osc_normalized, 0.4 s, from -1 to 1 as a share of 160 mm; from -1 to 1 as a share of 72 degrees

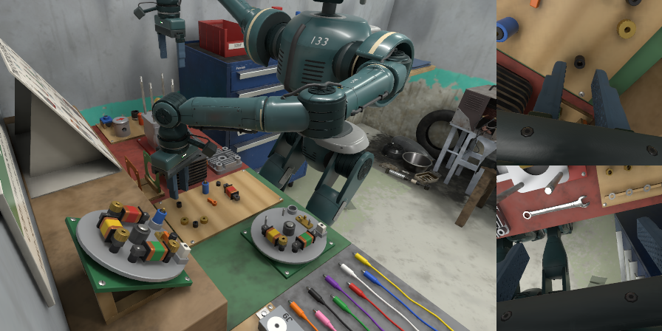R 357 -322 259, 0 0 -100, 0 -100 0, 110. L 543 50 54, -1 0 -100, 92 39 -1, 27. Base. Camera 805 614 525, -54 -64 -54, -78 62 5

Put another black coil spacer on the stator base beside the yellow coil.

[0.000, 0.000, 0.000, 0.000, 0.000, 0.000, -1.00, 0.005, -0.011, -0.069, -0.001, -0.004, -0.005, 0.50, 0.000, 0.000, 0.000]
